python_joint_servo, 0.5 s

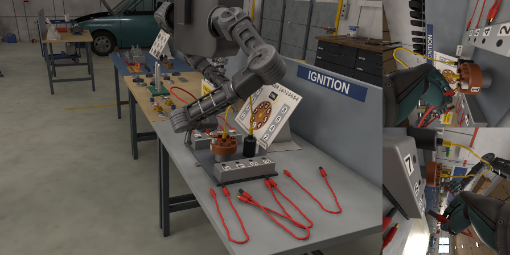R joints -42 11 -78 88 52 72 -136, 24 86 944, 86 -31 -40, 44 85 30, 10, tips 15 35 124, 21 60 125, 4 60 124, -13 57 122. L joints 52 68 -99 109 -60 96 -2, 164 265 965, -48 -63 -61, 88 -40 -27, 10, tips 15 -33 124, 22 -58 126, 4 -58 125, -12 -52 122. Torso joints 504. Base. Camera 950 1231 1500, -54 -74 -39, -81 58 2
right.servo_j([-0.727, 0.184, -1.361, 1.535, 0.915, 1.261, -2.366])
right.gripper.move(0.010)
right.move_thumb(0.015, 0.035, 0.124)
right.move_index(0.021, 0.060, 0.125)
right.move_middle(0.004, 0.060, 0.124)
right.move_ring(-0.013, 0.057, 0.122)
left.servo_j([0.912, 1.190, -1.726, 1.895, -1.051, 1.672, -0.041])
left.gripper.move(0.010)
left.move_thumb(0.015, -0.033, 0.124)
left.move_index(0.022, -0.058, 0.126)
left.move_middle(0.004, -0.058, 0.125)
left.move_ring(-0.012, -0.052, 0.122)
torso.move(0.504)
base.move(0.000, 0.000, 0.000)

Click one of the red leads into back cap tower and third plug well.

right.servo_j([-0.696, 0.166, -1.372, 1.493, 0.827, 1.095, -2.606])
right.gripper.move(0.000)
right.move_thumb(0.017, 0.056, 0.116)
right.move_index(0.020, 0.046, 0.120)
right.move_middle(0.005, 0.056, 0.123)
right.move_ring(-0.013, 0.056, 0.121)
left.servo_j([0.817, 1.336, -1.742, 1.857, -1.059, 1.781, -0.591])
left.gripper.move(0.000)
left.move_thumb(0.016, -0.049, 0.119)
left.move_index(0.020, -0.047, 0.122)
left.move_middle(0.004, -0.053, 0.123)
left.move_ring(-0.012, -0.053, 0.122)
